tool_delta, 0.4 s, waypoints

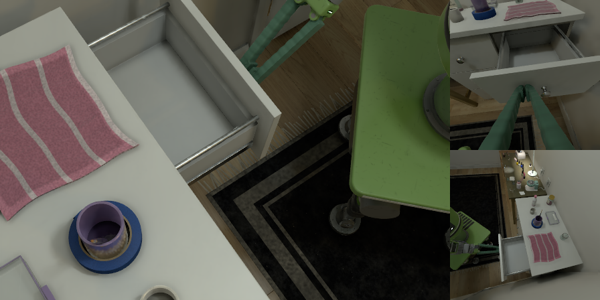R 132 1047 609, -57 72 -40, -58 0 81, 0. Camera 1755, 7 92 39, 100 -8 0

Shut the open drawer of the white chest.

R617500616500500500500
